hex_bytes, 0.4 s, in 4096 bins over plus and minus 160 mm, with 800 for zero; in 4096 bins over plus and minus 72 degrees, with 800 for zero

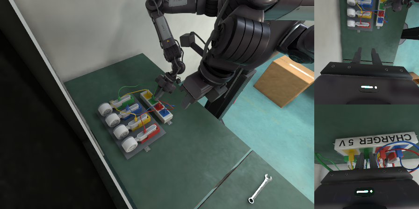R 36 674 574, -54 74 -41, 61 0 -79, 15. L 115 333 276, -13 98 18, 79 0 61, 29. Base. Camera 734, 6 79 61, 100 -7 0

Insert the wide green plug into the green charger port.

800800800800800800BCB800800800800800800BCB800800800
